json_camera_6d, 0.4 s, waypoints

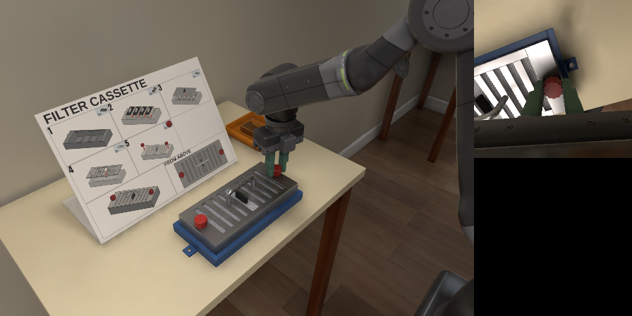R 95 26 919, 0 80 60, 86 -30 41, 25. Base. Camera 1496, 0 -80 -60
{"arm": {"position": [0.095, 0.026, 0.919], "rotation": [-0.507, -0.516, 0.690, 0.862, -0.302, 0.408], "gripper": 0.025}, "base": [0.000, 0.000, 0.000]}

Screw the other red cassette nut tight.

{"arm": {"position": [0.095, 0.026, 0.920], "rotation": [0.415, -0.544, 0.729, 0.910, 0.254, -0.329], "gripper": 0.015}, "base": [0.000, 0.000, 0.000]}
